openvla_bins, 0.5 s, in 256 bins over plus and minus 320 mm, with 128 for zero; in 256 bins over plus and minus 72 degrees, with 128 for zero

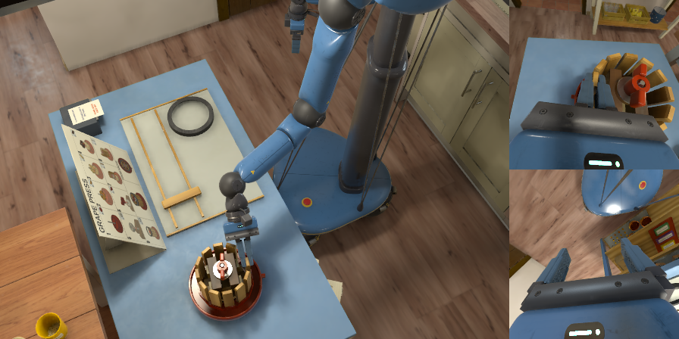R 157 -491 1966, 2 51 86, -7 86 -51, 94. L -22 263 1489, 19 98 8, -98 19 -9, 10. Base. Camera 2355, -2 -51 -86

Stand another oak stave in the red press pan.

128 128 128 128 128 128 255 128 129 131 128 128 128 0 128 128 128
